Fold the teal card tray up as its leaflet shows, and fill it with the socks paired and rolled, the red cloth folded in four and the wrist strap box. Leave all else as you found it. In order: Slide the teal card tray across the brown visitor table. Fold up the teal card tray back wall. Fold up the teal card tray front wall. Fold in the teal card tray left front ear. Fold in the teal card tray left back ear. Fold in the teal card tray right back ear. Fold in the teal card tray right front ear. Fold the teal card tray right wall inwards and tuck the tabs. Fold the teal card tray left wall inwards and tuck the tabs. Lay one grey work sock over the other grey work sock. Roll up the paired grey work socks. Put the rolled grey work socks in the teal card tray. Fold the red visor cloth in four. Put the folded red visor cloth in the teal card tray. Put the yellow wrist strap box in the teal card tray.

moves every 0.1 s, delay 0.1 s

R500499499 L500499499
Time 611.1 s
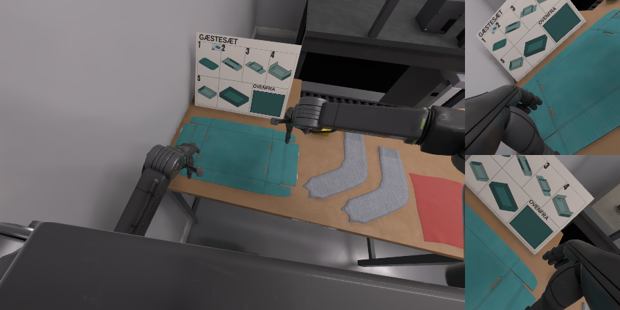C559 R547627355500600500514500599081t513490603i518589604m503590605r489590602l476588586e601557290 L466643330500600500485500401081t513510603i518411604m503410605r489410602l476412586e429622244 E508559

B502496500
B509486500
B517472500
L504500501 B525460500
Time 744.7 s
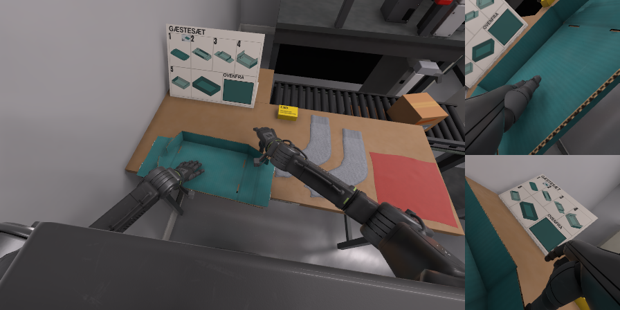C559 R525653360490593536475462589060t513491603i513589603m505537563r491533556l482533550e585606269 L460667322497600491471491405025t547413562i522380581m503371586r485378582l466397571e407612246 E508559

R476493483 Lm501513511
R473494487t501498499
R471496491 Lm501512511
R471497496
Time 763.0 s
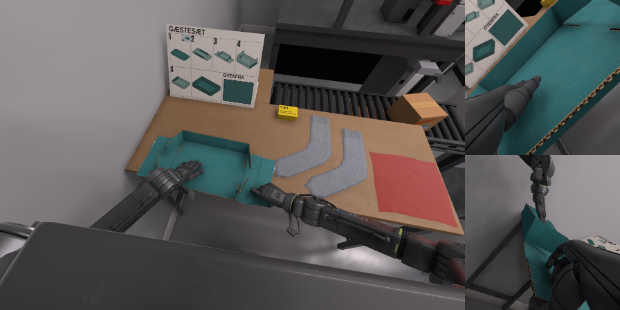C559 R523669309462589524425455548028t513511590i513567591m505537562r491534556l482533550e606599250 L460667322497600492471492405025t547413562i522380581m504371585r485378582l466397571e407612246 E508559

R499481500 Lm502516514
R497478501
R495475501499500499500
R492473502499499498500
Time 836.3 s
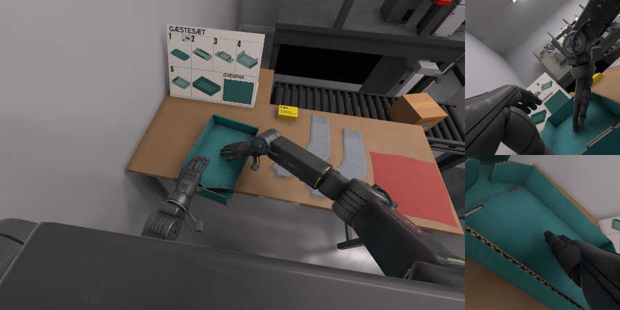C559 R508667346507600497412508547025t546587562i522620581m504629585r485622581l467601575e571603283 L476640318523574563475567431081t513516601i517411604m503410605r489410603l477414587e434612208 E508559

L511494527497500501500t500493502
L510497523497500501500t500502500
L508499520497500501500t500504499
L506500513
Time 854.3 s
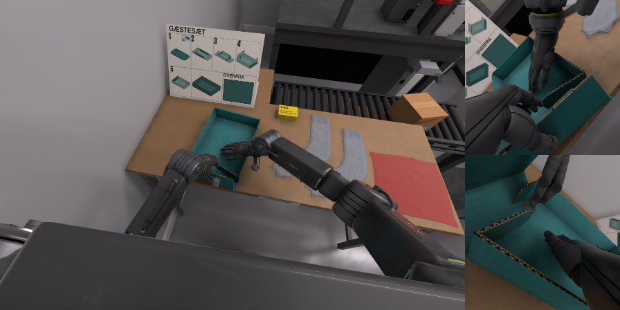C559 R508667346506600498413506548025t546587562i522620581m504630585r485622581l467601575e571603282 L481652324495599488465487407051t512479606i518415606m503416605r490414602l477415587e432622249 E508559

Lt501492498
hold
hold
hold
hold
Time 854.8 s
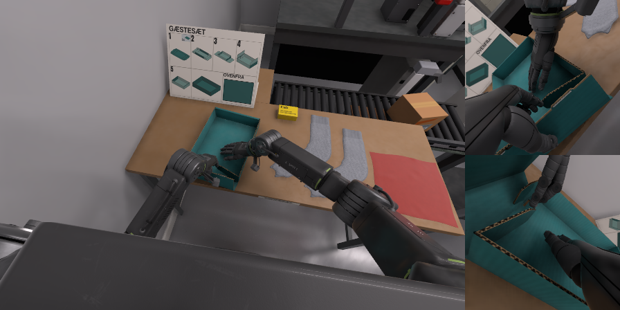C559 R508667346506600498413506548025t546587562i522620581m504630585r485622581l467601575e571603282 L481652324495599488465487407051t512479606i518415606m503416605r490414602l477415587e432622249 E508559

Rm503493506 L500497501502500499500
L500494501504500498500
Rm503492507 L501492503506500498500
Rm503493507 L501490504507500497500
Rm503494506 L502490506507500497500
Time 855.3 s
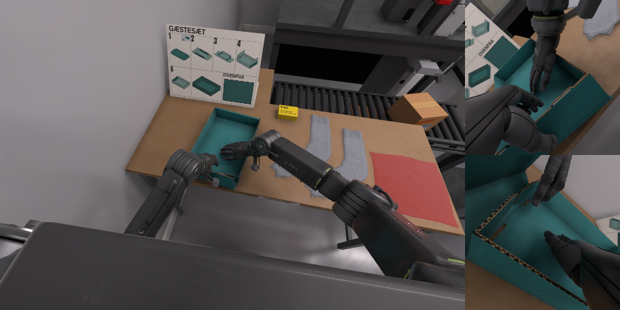C559 R508668346506600498413506548025t546587562i522620581m504629584r485622581l467601575e571603281 L481651325497600491464490407050t513478605i518415606m503416605r490414602l477415587e432622248 E508559

L503491507507500497500
L504492509507500498500
L505493511507500498500
L505494513506500498500
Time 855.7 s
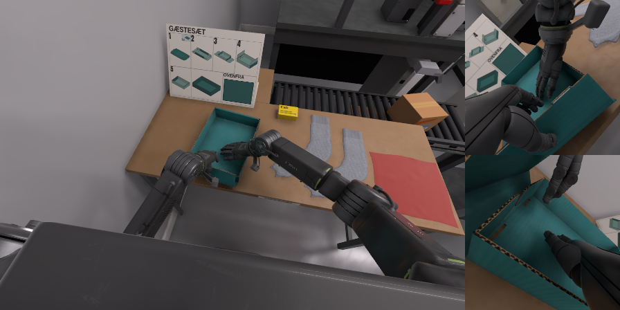C559 R508668346506600498413506548025t546587562i522620581m504629584r485622581l467601575e571603281 L481648327499600498464498407049t513477605i518415606m503416605r490414602l477415587e431622247 E508559

Rm504494507 L505495514
L506497515503500499500
Rm503494508 L506498515
Rm503492509 L506499514
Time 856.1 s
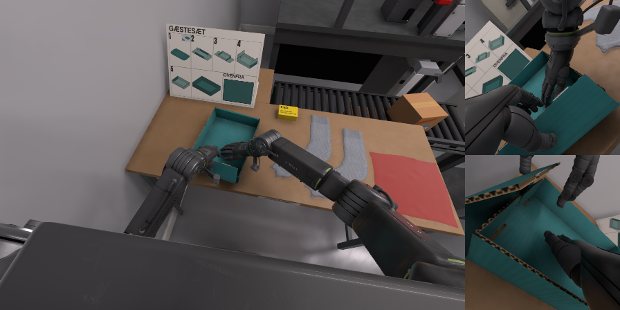C559 R508668346506600498413506548025t546587562i522620581m504630584r485622581l467601575e571603281 L483647331501600503464503407048t513477605i518415606m503416605r490414602l477415587e432622249 E508559

Rm503491510 L504500512
L503500508
Lt501493499
Rm503491509 Lt501492499
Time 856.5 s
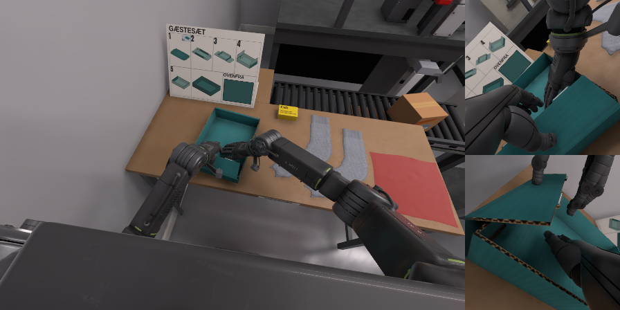C559 R508667346506600498413506548025t546587562i522620581m504629585r485622581l467601575e571603281 L484647335501600504464504407048t513476605i518415606m503416605r490414602l477415587e434623252 E508559

Rm503490509 Lt501491499
L500500500t501492499
Rm503492508 Lt501492499
Lt501492498
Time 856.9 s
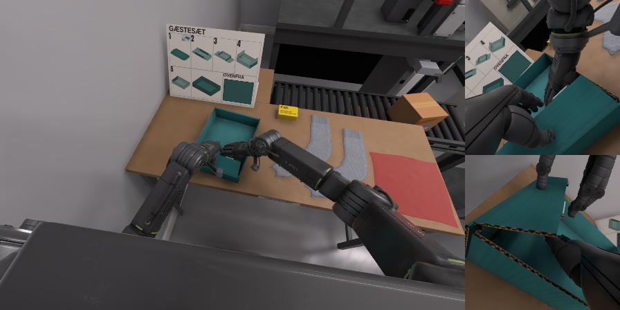C559 R508667346506600498413506548025t546587562i522620581m504629586r485622581l467601575e571603281 L485647336501600504464504407042t513470605i518415606m503416605r490414602l477415587e434623253 E508559

Lt501492498
hold
hold
hold
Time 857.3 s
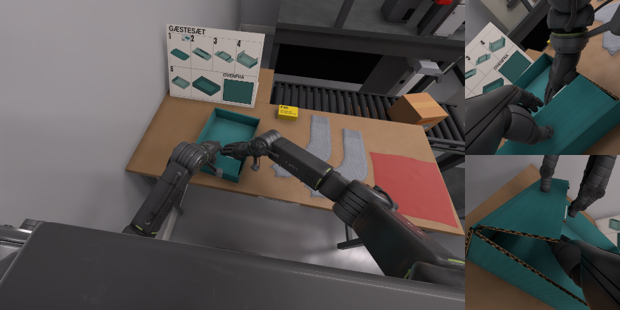C559 R508667346506600498413506548025t546587562i522620581m504629585r485622581l467601575e571603281 L484647336501600504464504407037t514465604i518415606m503416605r490414602l477415587e434623253 E508559

L499499497503498499500t500503500i500505500m500508500r500510501l500504502
L497498493506496498500t498531500i500515500m500516500r500517500l500514504
L495497488511496496500t498536498
L493497483514498495500t499534497i500510499
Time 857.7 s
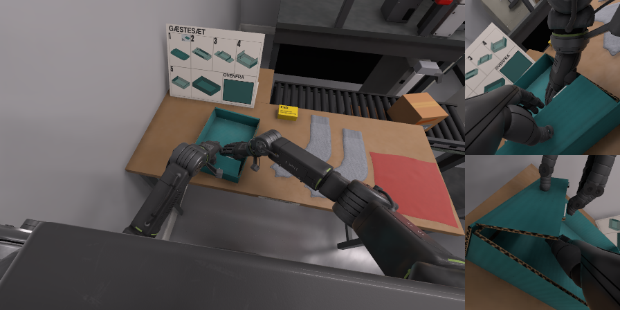C559 R508667346506600498413506548025t546587562i522620581m504629585r485622581l467601575e571603281 L484646335502600506466506406035t514470604i518422606m503423605r490423603l477420590e434623251 E508559

L492496480517499494500l500503500
L491494477518500494500t500507498i500502500
L491493476520500493500t500499500
Rm503491508 L491492475521500493500t500490502
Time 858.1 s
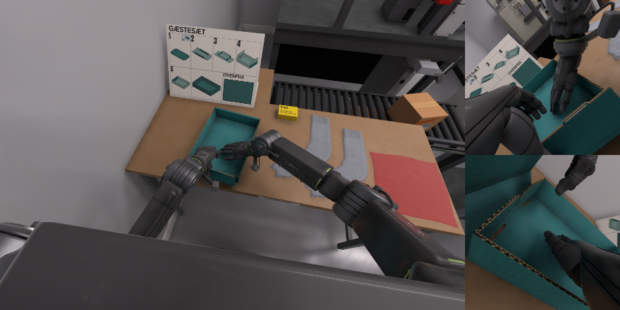C559 R508667346506600498413506548025t546587562i522620581m504629585r485622581l467601575e571603281 L483645331506598519468520407058t513503602i518431605m503432605r490431602l477429591e430622239 E508559

R500498498 L491491474521500493500t500488503
R500493498 L492489474520500493500t500489502
R501488499m503491508 L491488474518500494500
R502485501499499498500m502493506 L491488474516500495500
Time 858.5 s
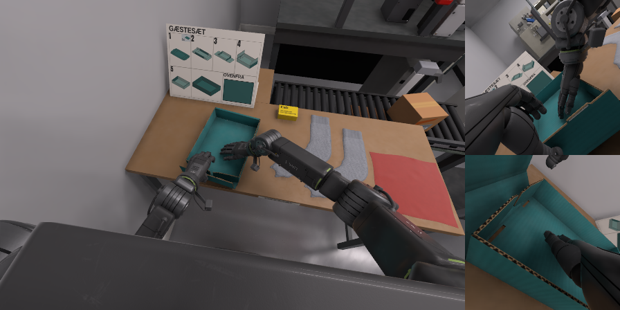C559 R508667345506600498413506548024t546587562i522620581m505627587r485622581l467601575e572603281 L480642324514590541471543415048t513493604i518432606m503432605r490431602l477430591e427617223 E508559

R504483509499496499500m501496504 L491491474512500496500
R505482518500493499500m499502499 L491494473
R507485524500493500500m498507494 L491499473504500499500
R508490527500495500500m497507493 L491504474
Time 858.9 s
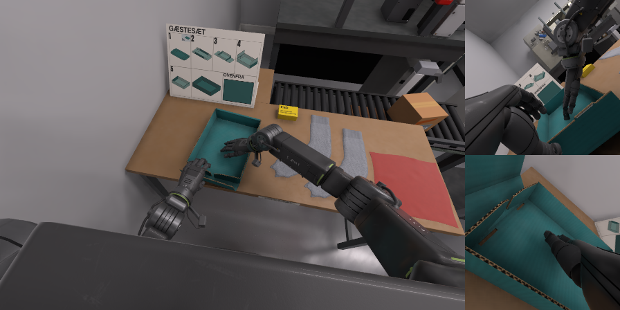C559 R509662347507600497411508545021t546587562i522620581m507621593r485622581l467601575e572601284 L477639317518583553473556422045t513490604i518432606m503432605r490431602l477430591e427612210 E508559

R509497525m498505495 L492510477
R508502522 L493515480
R506507516 L495518485
R504511510 L497519490
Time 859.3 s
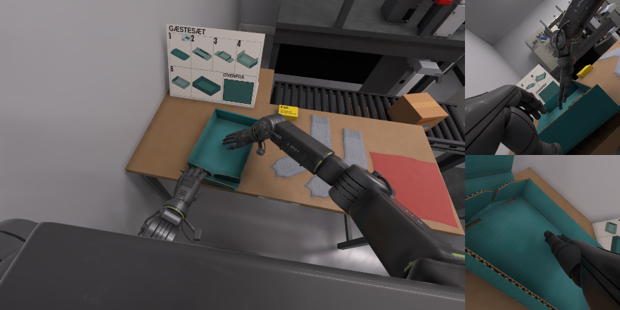C559 R511661355507600497409508541025t546587562i522620581m504628586r485622581l467601575e568597288 L475641310518582554473557423045t513490604i518432606m503432605r490431602l477430591e428607202 E508559

R502512505 L499517496
R501512502 L500513500
R500511500 L502508504
R500511499 L502505505
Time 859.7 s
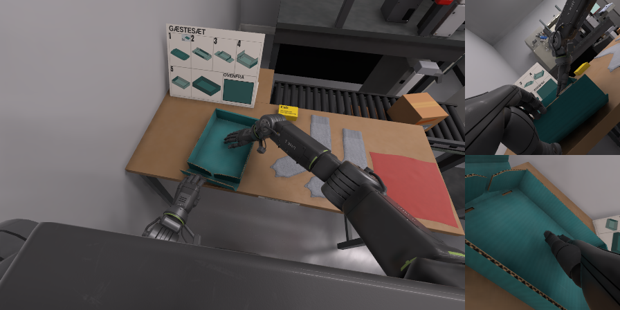C559 R512664358507600497409508541025t546587562i522620581m504628586r485622581l467601575e564597290 L474646308518582554473557423045t513490604i518432606m503432605r490431602l477430591e430606201 E508559

R500508499 L503502506
R501506499 L502501505
L502500504
hold
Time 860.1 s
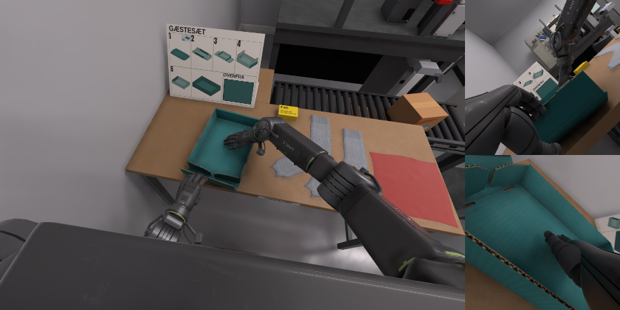C559 R512667358507600497409508541025t546587562i522620581m504629585r485622581l467601575e562597290 L475648310518582554473557423045t513490604i518432606m503432605r490431602l477430591e430608202 E508559

R500501499m500499501
hold
hold
Rm500498502 L503501501
L506502504500499500500
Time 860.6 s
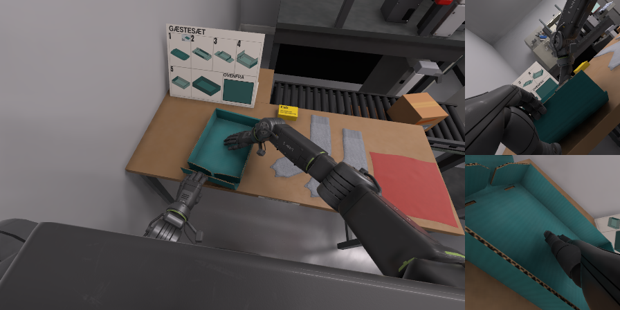C559 R512667358507600498409507542025t546587562i522620581m504630584r485622581l467601575e562597289 L475648311518582554473557423045t513490604i518432606m503432605r490431602l477430591e430608203 E508559

Rm500498503 L508502509
L510501514
L511499518
L511498520
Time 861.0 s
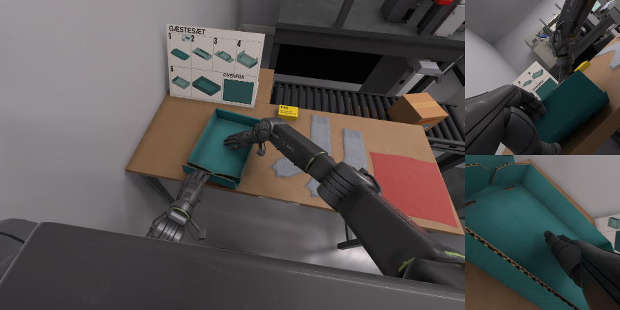C559 R512667358507600498409507542025t546587562i522620581m504630585r485622581l467601575e562597290 L477648313518582555474557422045t513490604i518432606m503432605r490431602l477430591e432610205 E508559

Rm499498503 L510497521
L509497522
Rm499499502 L509498523
Rm500497503 L508501522
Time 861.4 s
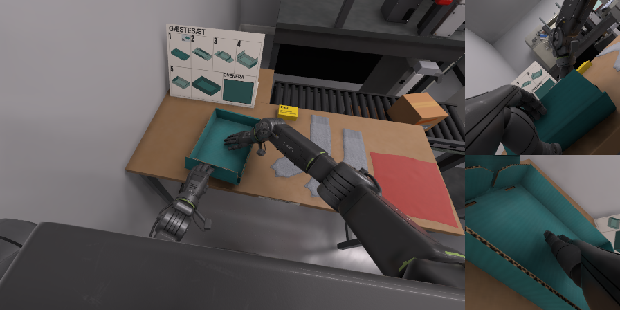C559 R512667358507600498409507542026t546587562i522620581m503630585r485622581l467601575e562597289 L480648318518582555474557422045t513490604i518433605m503432605r490431602l477430591e434614211 E508559

L508503521
Rm501498502 L507504519498500500500
Rm501497503 L506506516497500501500i500498500
Rm501499501 L505507514495500502500
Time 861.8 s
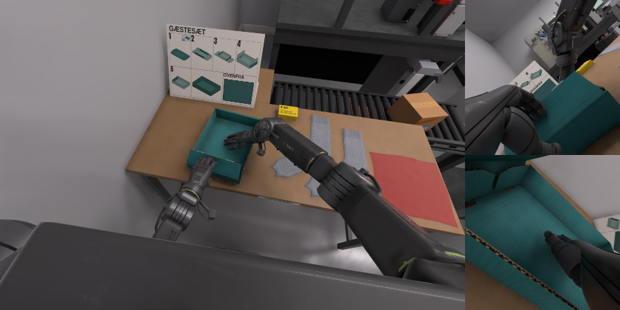C559 R512667358506600498409507542025t546587562i522620581m503629586r485622581l467601575e562597289 L482648326518582554474557422045t513490604i517433605m503432605r490431602l477430591e435617218 E508559

L504508511493500502500
L503508509492500503500
Rm501499500 L503508507492500502500
Rm501499500 L502508505493500502500
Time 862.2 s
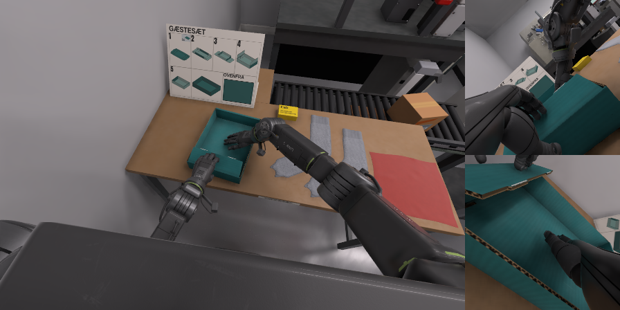C559 R512667358506600498409506542025t546587562i522620581m503628586r485622581l467601575e562597289 L484651330516585549473552419045t513489604i517431605m503433605r490431602l477430591e435619224 E508559

Rm501499500 L502507503495500502500i500501500
Rm501499499 Lm500498501
Rm501500498
Rm501500497 Lm500497501
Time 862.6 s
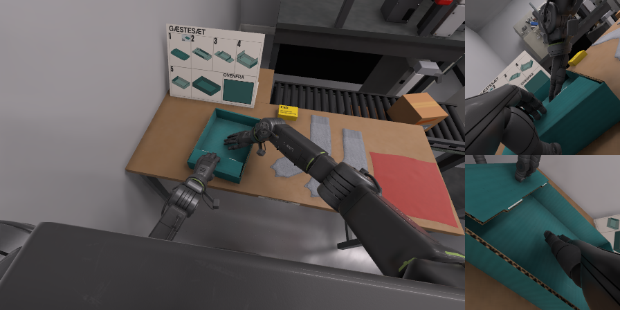C559 R512667358506600498409507542025t546587562i522620581m503629586r485622581l467601575e562597289 L484653331514589544472546416044t513489604i517432605m503433605r490431602l477430591e435620227 E508559

Rm501501496
Rm501501496
Rm501498500
Rm501499500 L500502499499500500500e493500505
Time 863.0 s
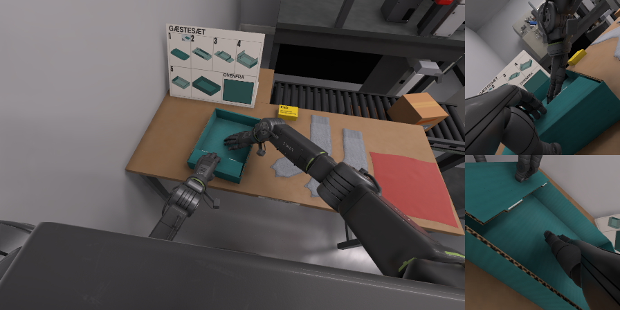C559 R512667358507600498409507542026t546587562i522620581m504630582r485622581l467601575e562597289 L484653331514589544472546416045t513489604i517432605m503431605r490431602l477430591e435620227 E508559

Rm500499503 L500504499498500500500e490500507
L500507499497500501500m501500501e489500509
Rm500499503 L500510499496500501500e491500509
Rm500498503 L500511499m500501501
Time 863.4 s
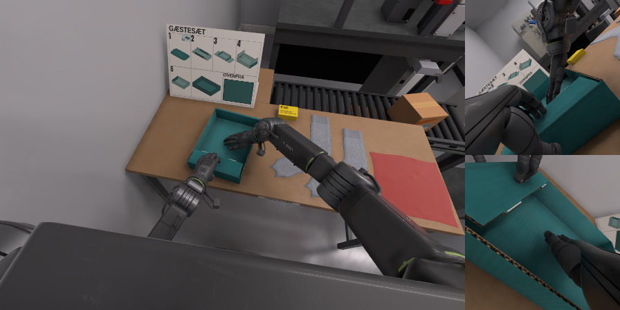C559 R512667358507600497409508542026t546587562i522620581m504630582r485622581l467601575e562597289 L484653331514589543472545415046t513489604i517432605m503430605r490431602l477430591e433620228 E508559

Rm500498503 L500511499497500501500
L500509499m500502501
Rm500499502 Lm500502500
Rm500498503 Lm500503500
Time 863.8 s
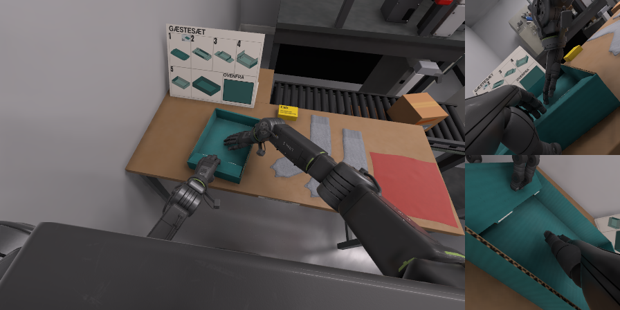C559 R512667358507600498409507542026t546587562i522620581m504630584r485622581l467601575e562597289 L484657330513591540471542414046t513489604i517431605m503430606r490431602l477430591e432620230 E508559

hold
hold
L500503500498500500500t500497500m500502499r500503500l500504500
Rm499497504 L500505500497500501500t500495500i501500500m500501499r500505500l500507500
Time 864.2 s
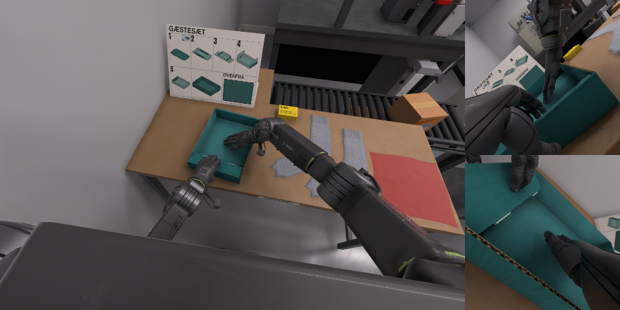C559 R512667358507600498409507542026t546587562i522620581m504630584r485622581l467601575e562597289 L484657330513591540471542414046t513489604i517431605m503430606r490431602l477430591e432620230 E508559

L500506500495500501500i501500500r500505500
L500506499494500502500t500496500i500501500r500500499l500506500
Rm500495505 L500506499492500502500t500496500i500501500r500499500
Rm500494505 L500506500491500503500
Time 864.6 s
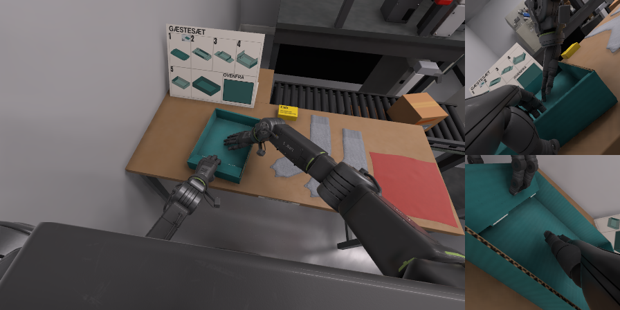C559 R512667358507600498409507542025t546587562i522620581m504630585r485622581l467601575e562597290 L484658331512592537471538412041t513484604i518431605m503431605r490433602l477438591e431621231 E508559

Rm500495505 L500506501488500504500t500497500m500500501
Rm500497502 L500507502486500505500t500495499i500505500m500502500r500501500l500496500
Rm500497503 L501507502483500505500
Rm500497503 L501507502482500506500
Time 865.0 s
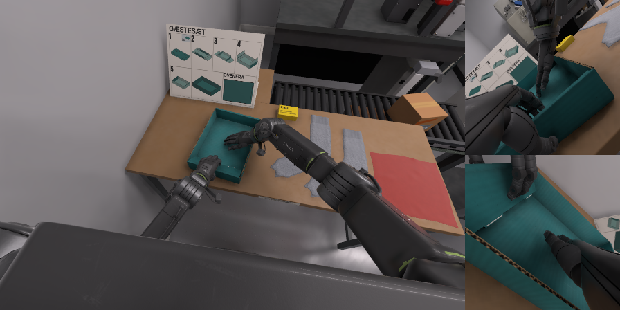C559 R512667358507600498409507542025t546587562i522620581m504629585r485622581l467601575e562597289 L484659331508596526470527409036t513480604i518431605m503431605r490432602l477437591e430621236 E508559

Rm499498503 L502507503482500506500
L502507503483501506500t500499500r500501500
Rm499497504 L501505502487501504500
hold
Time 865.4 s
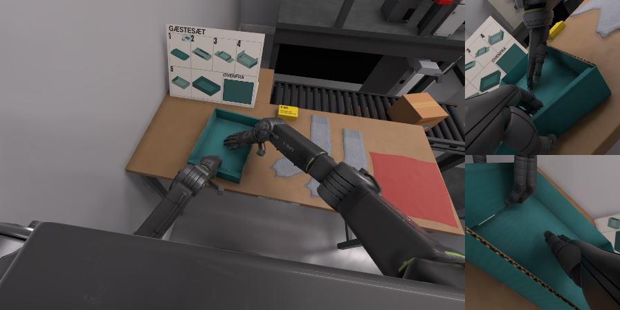C559 R512667358507600498409507541025t546587562i522620581m504630585r485622581l467601575e562597289 L484661331502600509469509405033t513478603i518433605m503432605r490433602l477435591e431622243 E508559

L500502499496500501500t500497500i500504500m500502500r500501500l500502500
Rm499496504
Lm500502500
Lr500501500
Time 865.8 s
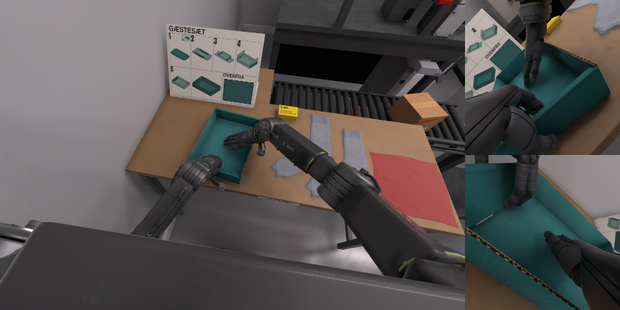C559 R512667358507600498409507541025t546587562i522620581m503629585r485622581l467601575e562597289 L484662331501600504468504405031t513477604i518434605m503433605r490434602l477436591e432622247 E508559

Rm500496504 Lt500496499i500504500m500503500l500501500
Lt500494499i499505500r500501500
Rm500496505 Lt500493499i499506500m500503500r500501500
Lt501492498i500506499m500503500r500502500l500501500
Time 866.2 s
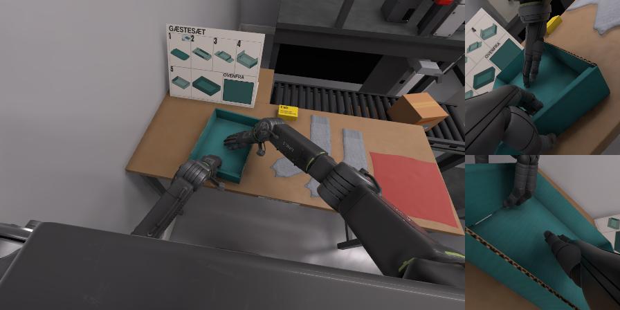C559 R512667358507600498409507541025t546587562i522620581m504629585r485622581l467601575e562597289 L484662331501600504468504405029t513477604i518435605m503434605r490434602l477437591e432622247 E508559

L500500498t501490498i500507499m500504500
L499500498t501489497i500507499r500502500l500501500
L499499497t501488497i500507499m500504499r500502500
L499499497501500499500t501487496i500509499m500505499r500502500l500501500
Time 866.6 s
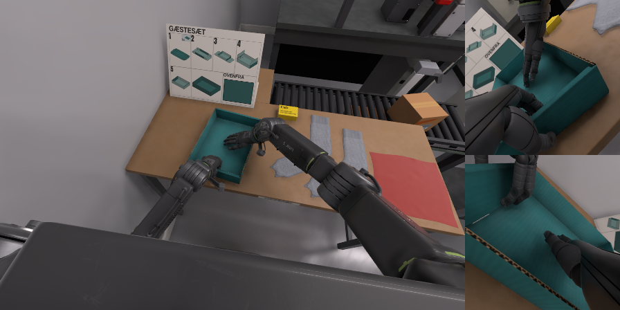C559 R512667358506600498409507541025t546587562i522620581m504629586r485622581l467601575e562597289 L484662331501600504468504405025t513474603i518437605m503436605r490436602l477438591e432622247 E508559

L499499497502500499500t501487496i500509498m500505499r500502500
Lt501487496i499510498m500505499r500502500
Rm499496504 L499498497t501486495i499511498m500505499r500503499l500501500
Lt501485495m500506499
